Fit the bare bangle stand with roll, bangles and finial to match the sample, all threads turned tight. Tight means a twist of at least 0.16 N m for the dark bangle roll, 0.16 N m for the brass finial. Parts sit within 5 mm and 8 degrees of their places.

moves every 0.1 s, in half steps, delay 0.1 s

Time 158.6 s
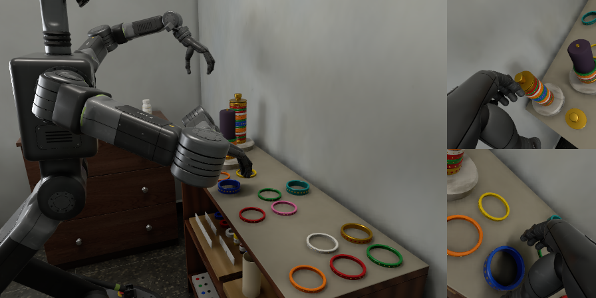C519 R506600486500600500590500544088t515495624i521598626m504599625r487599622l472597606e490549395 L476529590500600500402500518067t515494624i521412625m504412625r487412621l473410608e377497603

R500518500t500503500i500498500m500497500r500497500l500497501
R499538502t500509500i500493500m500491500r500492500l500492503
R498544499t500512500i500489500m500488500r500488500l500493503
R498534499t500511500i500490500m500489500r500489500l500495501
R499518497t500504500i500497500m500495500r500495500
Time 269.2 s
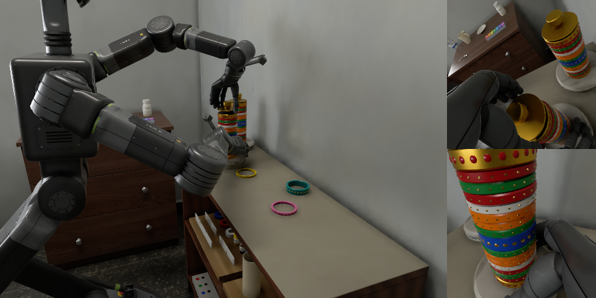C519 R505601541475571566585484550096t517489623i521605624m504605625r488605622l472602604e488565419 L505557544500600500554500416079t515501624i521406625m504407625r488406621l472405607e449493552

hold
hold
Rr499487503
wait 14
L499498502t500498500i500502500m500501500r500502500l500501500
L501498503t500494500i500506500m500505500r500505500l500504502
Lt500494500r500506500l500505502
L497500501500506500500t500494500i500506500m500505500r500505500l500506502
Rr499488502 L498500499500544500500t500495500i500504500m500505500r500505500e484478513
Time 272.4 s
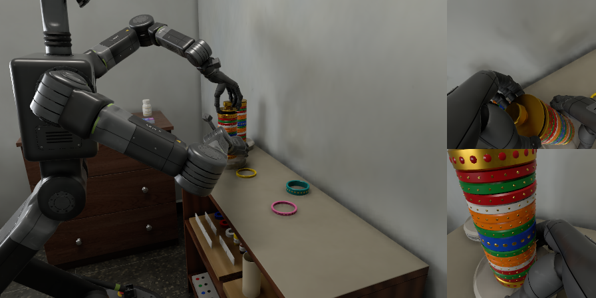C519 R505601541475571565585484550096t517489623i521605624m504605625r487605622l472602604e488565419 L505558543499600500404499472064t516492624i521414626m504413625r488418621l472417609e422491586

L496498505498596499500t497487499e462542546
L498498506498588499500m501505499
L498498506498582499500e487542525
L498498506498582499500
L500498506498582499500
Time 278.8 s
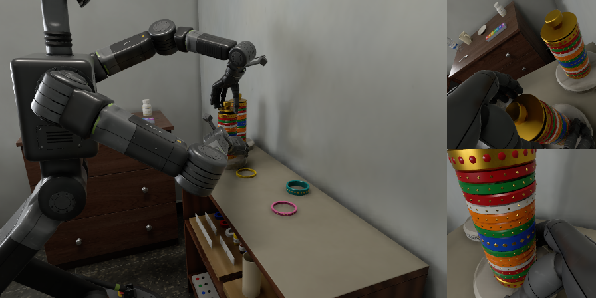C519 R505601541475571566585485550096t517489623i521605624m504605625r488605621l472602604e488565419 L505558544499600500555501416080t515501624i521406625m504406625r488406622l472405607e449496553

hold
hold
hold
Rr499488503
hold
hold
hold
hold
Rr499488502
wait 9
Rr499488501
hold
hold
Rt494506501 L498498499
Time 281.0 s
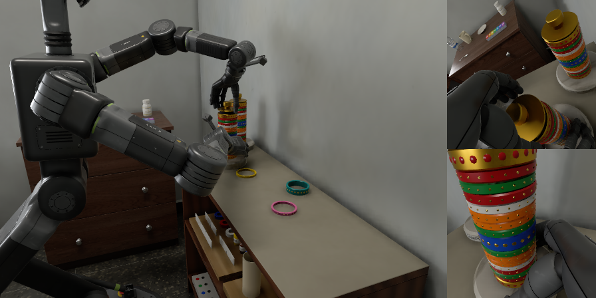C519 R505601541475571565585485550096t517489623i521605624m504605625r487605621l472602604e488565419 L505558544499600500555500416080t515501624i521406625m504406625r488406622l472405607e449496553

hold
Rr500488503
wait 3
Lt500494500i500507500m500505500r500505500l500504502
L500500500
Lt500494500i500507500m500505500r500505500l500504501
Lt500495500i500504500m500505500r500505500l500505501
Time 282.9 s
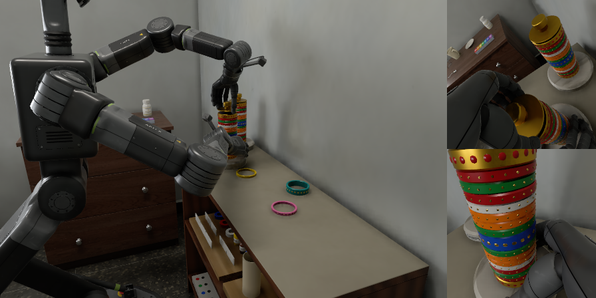C519 R505601541475571566585484550096t517489622i521605624m504605625r487606622l472602604e488565419 L506558544499600500522500402064t515493625i521415626m504413625r488419622l472417610e445491557

L496498499500616500500t501481498i500510499e445472569
L496498499498614499500t500481498
L496498499498616499500e434492580
L496498500498614499500t499484499i500509500
L496498500501616498500t498486499m500504499e428518584
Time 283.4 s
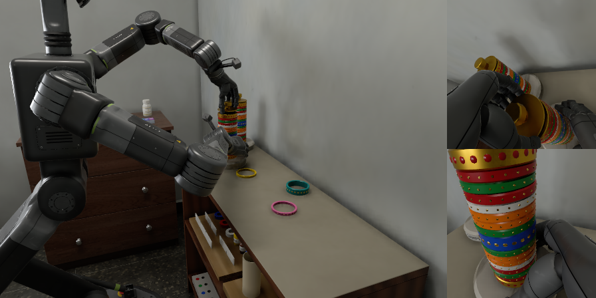C519 R505601541475571565585484550096t517489622i521605624m504605625r487606622l472602604e488565419 L505558543499600500430499428064t516492624i521414625m504413626r488419622l472417610e431488576

Rr500486502 L496498500501616498500t498488499i500508500m500503499
L496498500498610499500t498489500
L497498503498602499500e449542558
L497498503498592499500
L499498504498586499500t499487499i500509500m500504500
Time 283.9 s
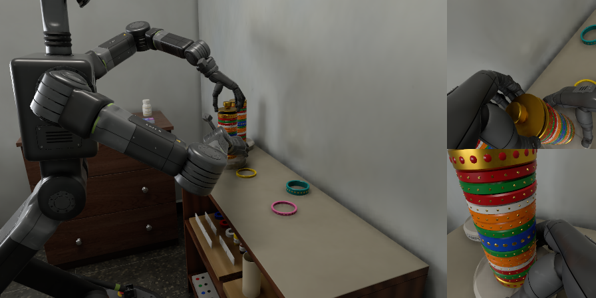C519 R505601541475571565585485550096t517488622i521605624m504605625r488605621l472602604e488565419 L504558543499600501401499512064t516492625i521414625m504412625r488419622l472417610e417496591

L499498504498582499500t499484499i500511500m500505500
L499498504498584499500
L499498504498586499500
L500498504497590501500
L500498504499596502500t498485499
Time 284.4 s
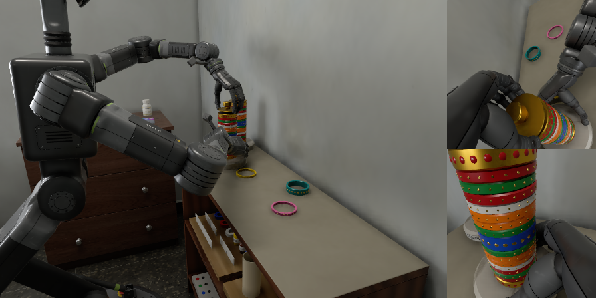C519 R505601541475571565585485550096t517488622i521605624m504605625r488605621l472602604e488565419 L504558544500600501434499575064t516492625i522414626m504412625r488419622l472417610e420510595

L500498504499606502500
L500498504497614501500e582528440
L500498504497616501500
L501498503499616502500
Rr499486503 L501500503499616502500i499513499m500507499e591500391
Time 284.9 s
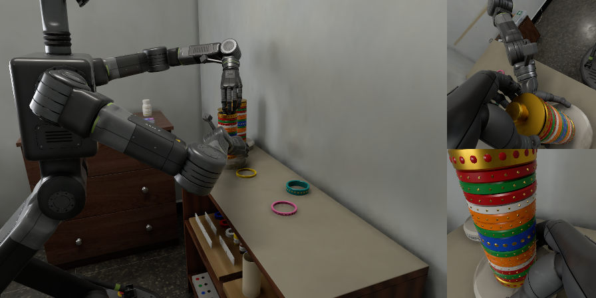C519 R505601541475571565585485550096t517488622i521605624m504605625r488605621l472602604e488565419 L504558544501600501523499597064t516491625i522413626m504411626r488419622l472417610e439517580

L499498502499592502500
L500496500499552502500
Rt494505501 Lr500502500
hold
hold
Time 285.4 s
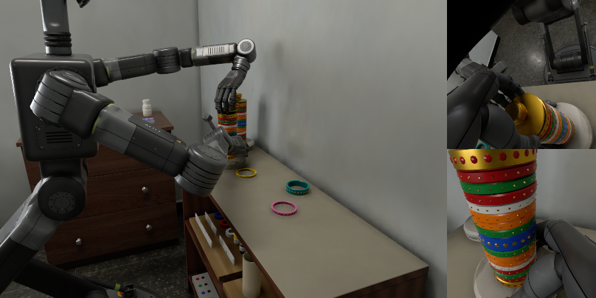C519 R505601541475571566585484550096t517488622i521605624m504605625r487605622l472602604e488565419 L504558545500600500561500579064t515491625i521413625m504411625r488419622l472417610e447516568

hold
Rr500487502
hold
Lt499487499i499511500
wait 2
Li499512499
hold
Lt499491500i500508500m500504500
Rr500487502 Lt500498500i500502500m500501500r500501500
Lt500501500i500499500m500499500r500499500l500499500
Lt500501500i500499500m500499500r500498500l500498500
L498498499t500502500i500498500m500498500r500497500l500498500
Lt500503500i500498500m500498500r500497500
Lt500507500i500495500m500495500r500492500l500492498
Lm500496500r500489500l500490498
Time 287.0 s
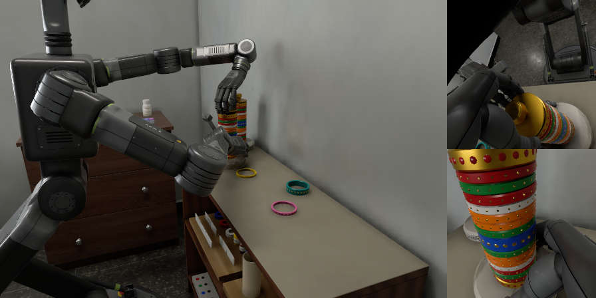C519 R505601541475571566586485549096t517488622i521605624m504605625r487605622l472602604e488565419 L505558545500600500561500579071t516495625i521409625m504408625r487416622l472415610e448516568

Li500498500m500499500
Rr500488502
L498498499500486500500
L498498499500448500500m500501500
L496498499500408500500e433502588
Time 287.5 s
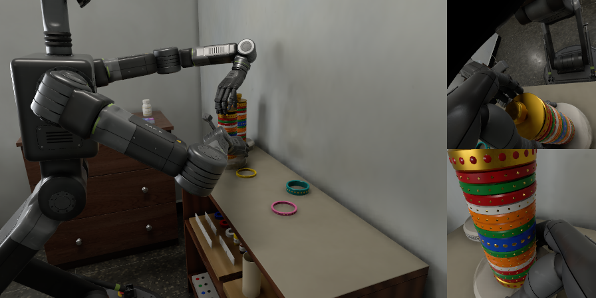C519 R505601541475571566586485549096t517489622i521605624m504605625r488605622l472602604e488565419 L505558545500600500555500583079t515500625i521406625m504406625r487405622l472405607e445517572

L494498500500388500500
L494496498500384500500e409490590
L497498497500384500500
L500496496499386497500e416474561
L500498496499392497500e429456542
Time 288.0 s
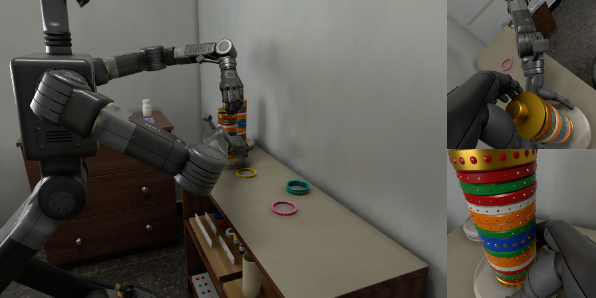C519 R505601541475571565586485549096t517489622i521605624m504605625r488605622l472602604e488565419 L504558544499600501466498594079t515500625i521406625m504406625r487405622l472405607e425514592

L500496496499400497500e446438520
L500496496499410497500
L500500496498416499500
L501496496498416499500
L501498498500416500500
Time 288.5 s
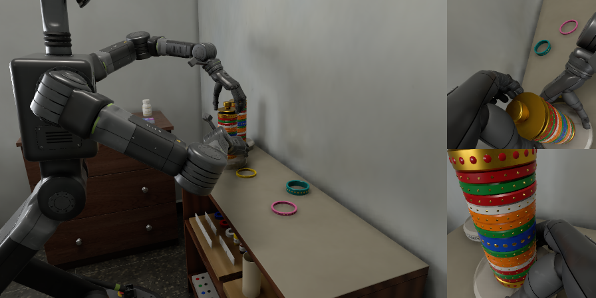C519 R505601541475571565586485550096t517489622i521605624m504605625r488605622l472602604e488565419 L504558544499600500408499540079t515500625i521406625m504406625r487405622l472405607e416499593

L499498497502414501500e518464475
L501498498502410501500e534484472
L503496497501398498500
L503498497501390498500e561470437
L503496499500384500500
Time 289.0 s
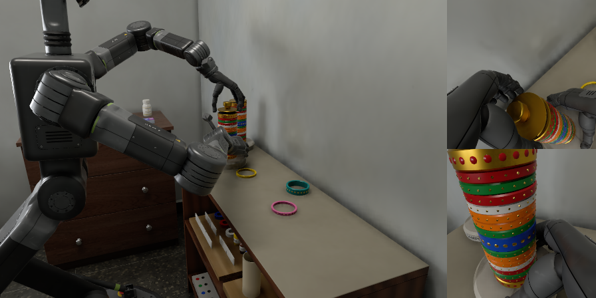C519 R505601541475571565586485549096t517489622i521605624m504605625r488605622l472602604e488565419 L505558544500600500407500463079t515500625i521406625m504406625r487405622l472405607e425492584

L502498501502384501500e574478414
L500498500502382501500
L498500499501382503500e570502413
L498500499499382502500
L498498499499384502500e558518419
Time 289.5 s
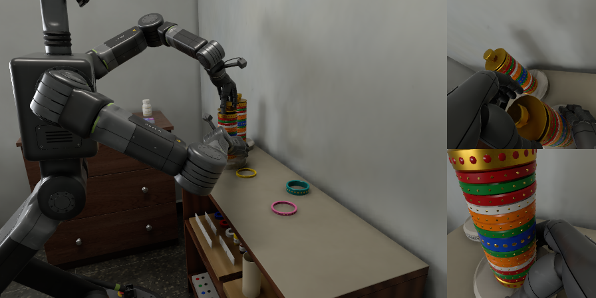C519 R505601541475571565586485549096t517489622i521605624m504605625r488605622l472602604e488565419 L506558544500600500480500402079t515500625i521406625m504406625r487405622l472405607e441490564

L496500499499384502500
Rr499488502 L496498499501398503500
L496500500499436502500
hold
L497498501
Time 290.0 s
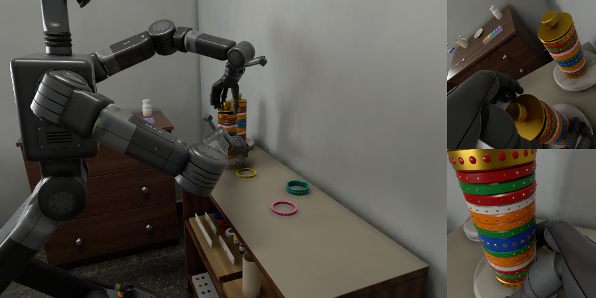C519 R505601541475571566585485550096t517489622i521605624m504605625r488605622l472602604e488565419 L506558544500600500555500416079t515500625i521406625m504406625r487405622l472405607e449497554

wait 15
Rr500488503
hold
hold
hold
hold
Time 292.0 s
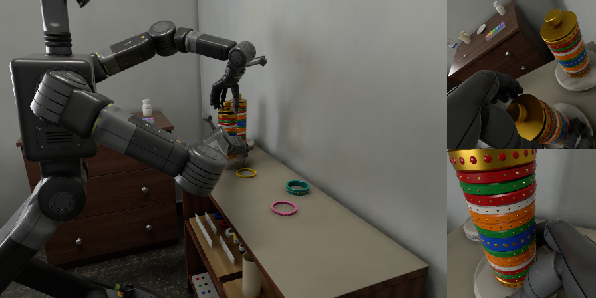C519 R505601541475571566586485549096t517489622i521605624m504605625r488605622l472602604e488565419 L506558544500600500554500416079t515500625i521406625m504406625r487405622l472405607e449497554

Rr500489502
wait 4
Rr499489501 Lt500499500i500503500m500502500r500502500l501508502
Lt500493500i500505500m500505500r500507500
Lt500491500i500505500r500504500
Lt499496500i500505500m500505500r500504500
Lt499501500i500505500m500505500r500504500
Lt500496500i500503500m500501500r500506500l500501500
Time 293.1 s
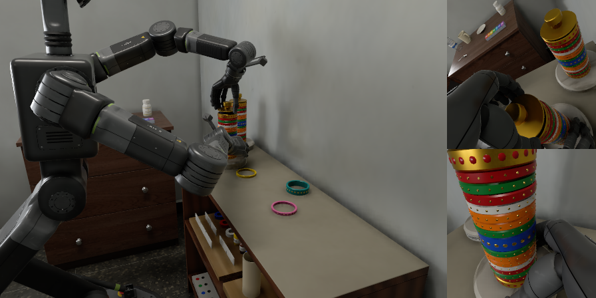C519 R505601541475571565585485550096t517489622i521605624m504605625r487605621l472602604e488565419 L506558544500600500555500416067t515495625i521413625m504413626r488412622l473413609e449497554

Lt501481499i499508500m500503499
Rr500488503 Lt501469496i499515500m500506499
Li499515499m500507499
Lt500474496i499516499m500510499r500502500l500502500
L496496500502504501500t500480497i499513499m500509499r500503500l500503500
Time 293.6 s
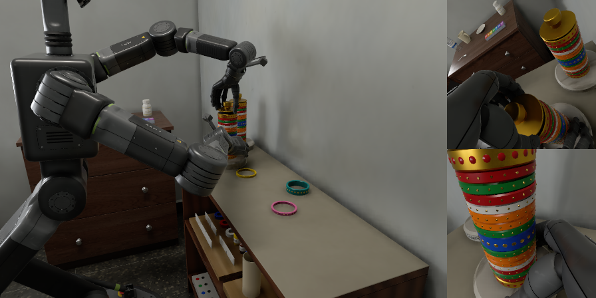C519 R505601541475571566586485550096t517489622i521605624m504605625r488605622l472602604e488565419 L506558544500600499554500416062t516490625i521414625m504413625r487416622l473415609e449497554

L496496499500540500500t499484499i499510500m501506500e485476512
L496496499500582500500t498487499i499508500m501504500
L496494499500608500500t498490500i500506500m501503500
L496496499500614500500t498491500m500504500
Rr499488502 L496496499500616500500t498490499e441474572
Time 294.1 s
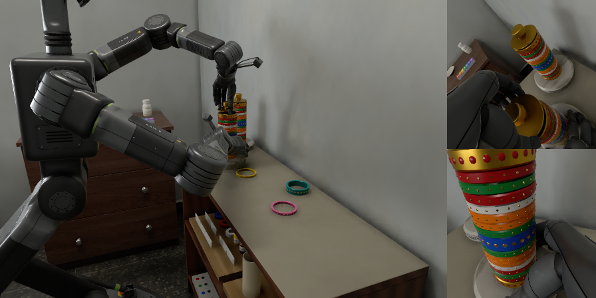C519 R505601541475571566586485549096t517489622i521605624m504605625r488605622l472602604e488565419 L506558544499600500493500400064t516493625i522414626m504414626r487418622l473417609e442490563

L496496499498616499500t498486499i499507500
L494496498498616499500t498485499i499508500m501504499e431498583
L494498500499616497500t497486499i499507500
L493498502501616498500t497487499e427524584
L495496502501616498500t497488499
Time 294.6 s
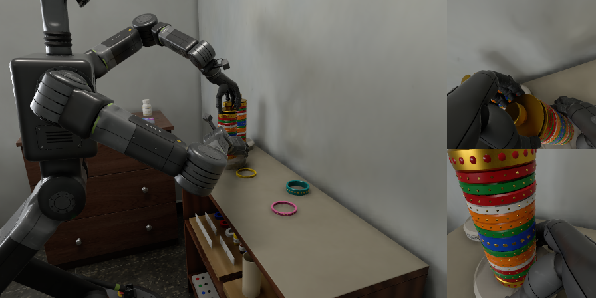C519 R505601541475571565585485550096t517489622i521605624m504605625r488605622l472602604e488565419 L505559543499600500412499452063t516492624i522414626m504414625r487418622l473417609e426491583

L495496502500606500500i499507500m500504500
L496496505498598499500t497489500e457540548
L498496506498590499500i499507500
L498496506499588497500
L498498506499586497500t497487499i499508499
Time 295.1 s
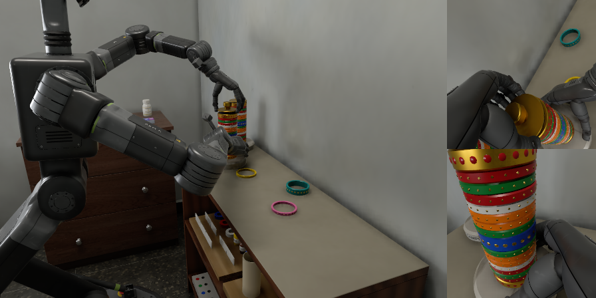C519 R505601541475571565585485550096t517489622i521605624m504605625r488605622l472602604e488565419 L504558543499600501406499533063t516492625i522414626m504413626r487417622l473417609e417501594

L498498506498586499500t497483498i499510499m500506499
L500498506498590499500t497482498i499511499
L500496506498594499500t496484498i499510499
L502496505498602499500t496487499i499508500m501505499
L502496505498612499500t496490499i499507500m501503500r501502500
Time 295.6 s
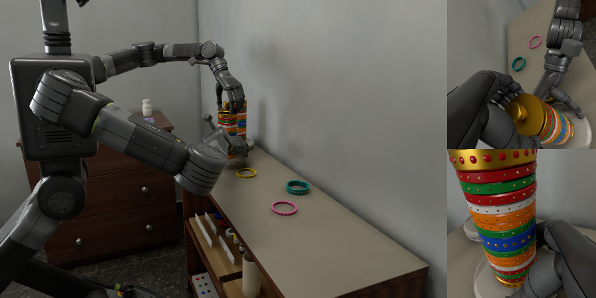C519 R505601541475571565585485550096t517489622i521605624m504605625r487605622l472602604e488565419 L504559544500600501457499590063t516491625i522414625m504413625r487417622l473417609e424514592

Rt495505501 L502496505497616501500t496492499i499506500r501501500e586518429
L503496503499616502500t495493500i499506500
L503496503500616500500t496494500m500505499
L502496501499606502500r500501500
Rr499489502 L500496500499568502500t496490499i498509500
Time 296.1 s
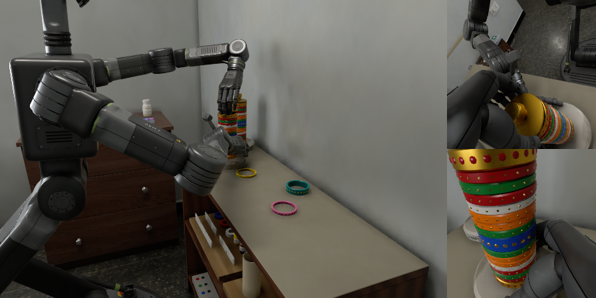C519 R505601541475571565585485550096t517488623i521605624m504605625r487605622l472602604e488565419 L504559545500600500551500586064t515491625i522413625m504412625r488416622l473417609e445517572

L500496500499528502500t497488499i498510500m500506499
Lt497487499
Rt495506501 Lr500502500
Rr500489502 Lt497489499
Li499509500
hold
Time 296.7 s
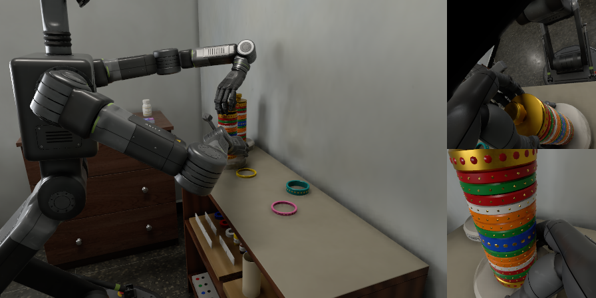C519 R505601541475571565585485550096t517489623i521605624m504605625r487605622l472602604e488565419 L504559545500600500561500579063t515491625i521413625m504413626r488416622l473417609e448517568

Lt497490500m501506500
Rt496505500
Li499508500
Lt498488499i499509500
L501496498t498484498i499511499m501507499
Lt499492500i499506500m500503500r500501500
Lt500501500i499500500m499500500r500501500
Lt500502500i500499500m500499500r500499500l500499500
Lt499502500i500499500m500498500r500498500l500498500
Lt499502500i500498500m500498500r500497500l500497500
Lt499503500i499498500m500497500r500497500
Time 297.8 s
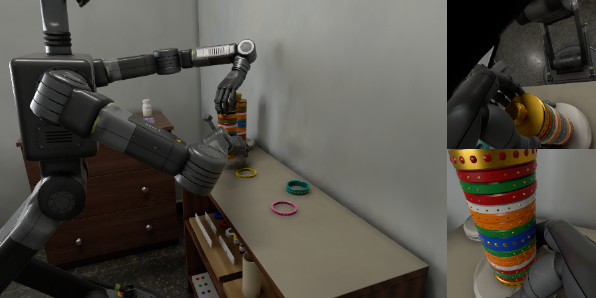C519 R505601541475571565585485550096t517489622i521605624m504605625r488606621l472602604e488565419 L504558545500600500561500579068t515494625i522410625m504410626r488414622l473415609e448517568

Lt500505500i499495500m500496500r500492500l500494499
Rr499488503 Lt500505500i499495500l500493499
Rt495505501 Li500498500
Ll500497499
Rr499488502 L498498499500476500500l500498499e485496522
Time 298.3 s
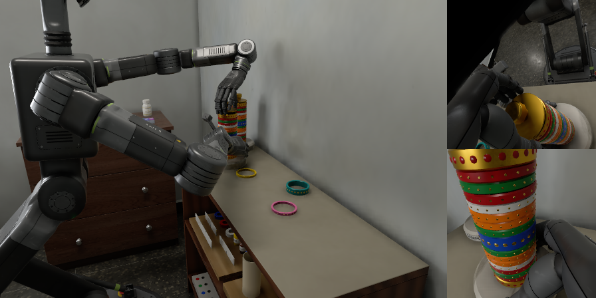C519 R505601541475571565585484550096t517488622i521605624m504605625r488605622l472602604e488565419 L505558545500600500561500579078t514499625i521406626m504406626r488406622l472407608e448517568

L498500499500434500500t500501500l500498499
L496498500501398498500e427498599
L494498500500386500500
L494496498498382499500
L498496495498384499500e410478571
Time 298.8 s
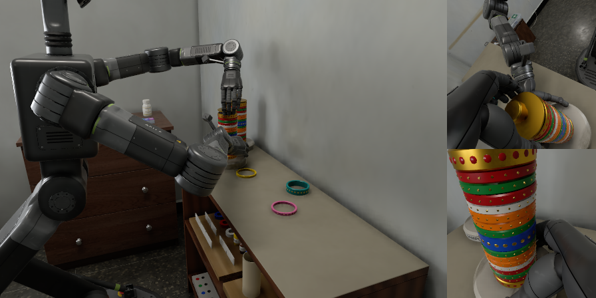C519 R505601541475571565585484550096t517489622i521605624m504605625r487605622l472602604e488565419 L504559544499600501488499599079t514500625i521406626m504406626r488406622l473408608e432517587

L500496496499388497500
Re499498502 L500496496499394497500e434448533
L500498496499404497500
L501496496499410497500
L501496496499416497500e483436489
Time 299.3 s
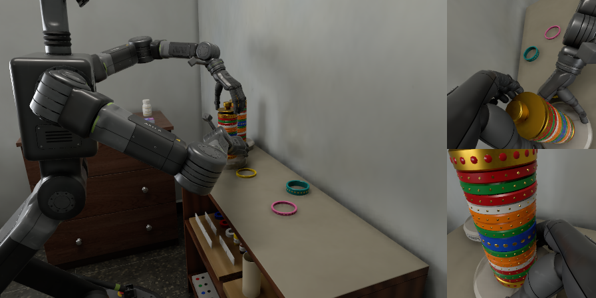C519 R505601541475571565585485550096t517489622i521605624m504605625r487605622l472602604e488565419 L504559544499600500416499555079t514500625i521406626m504406626r488406622l473408608e417505595

L501496498500416500500
L500498496500416500500e510448474
Rt495505501r500488502 L500498496500414500500e523482479
L501498496500408500500
L503498499500396500500
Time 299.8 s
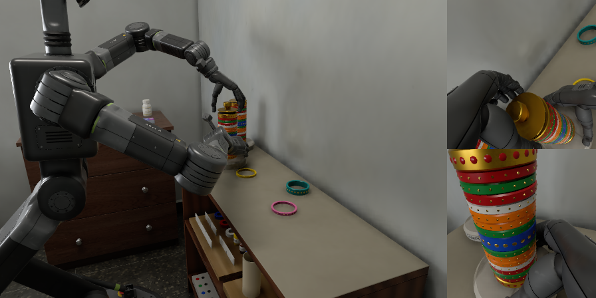C519 R505601541475571565585485550096t517488622i521605624m504605625r487605622l472602604e488565419 L505559544499600500401499485079t514500625i521406626m504406626r488406622l473408608e420495589

L503496499500388500500
Rr500489502 L503496499502384501500
L501498498502384501500e574482414
L500498500502382501500
L500498500502384501500e562494412
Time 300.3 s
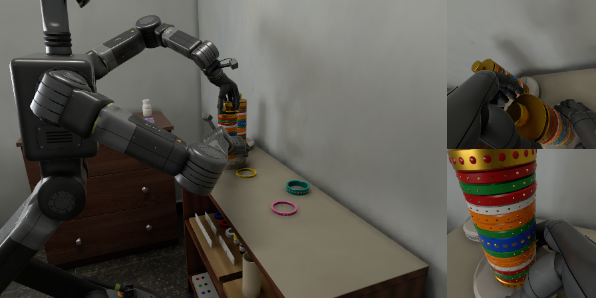C519 R505601541475571565586485550096t517489622i521605624m504605625r488605622l472602604e488565419 L506558544501600500457500410079t514500625i521406626m504406626r488406622l473408608e436490572

L498500499499382502500
L496498499499382502500e555524425
L496500500499384502500
Rr499489502 L497498501501408503500
Rt494505500 L498500499499452502500
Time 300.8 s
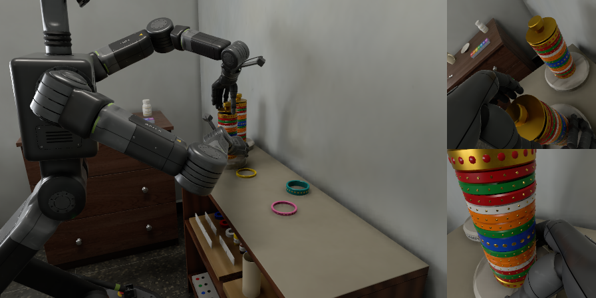C519 R505601541475571565585485550096t517489623i521605624m504605625r488605622l472602604e488565419 L506558544500600500549500413079t514500625i521406626m504406626r488406622l473408608e449496555

L496498499500486500500
L496498500
hold
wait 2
Rt495505501
hold
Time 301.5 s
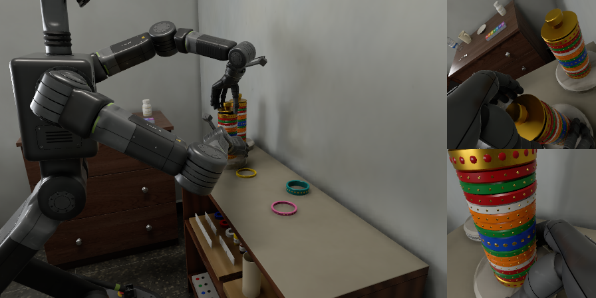C519 R505601541475571565585485550096t517489622i521605624m504605625r487605622l472602604e488565419 L505558544500600500554500416079t514500625i521406626m504406626r488406622l473408608e450497554

hold
hold
Rr499488503
hold
hold
hold
hold
hold
hold
hold
Rr499488502
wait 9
Rr499488501
hold
Lt501496500i500504500m500505500r500504500l499505501
Lt501491500m500509500
Li500505500m500504500r500504500
Rr500488503 Lt500497500i500505500m500500499r500504500
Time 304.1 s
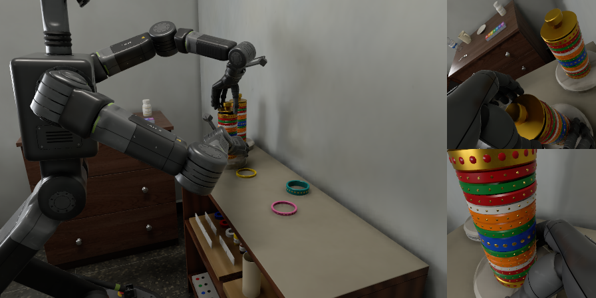C519 R505601541474571565585485550096t517489622i521605624m504605625r487605621l472602604e488564419 L505558544500600500554500416070t515495625i521410625m504411626r488410622l473415610e450497554

Lt500503500i500505500r500504500
Lt500495500i500502500m500502499r500505500l499498499
Lt501480499i499508500m500506500l499498499
Lt502467495i499514499m500509499l499498498
Rt494505501 L498498499500524500500t502466495i499516499m500510499
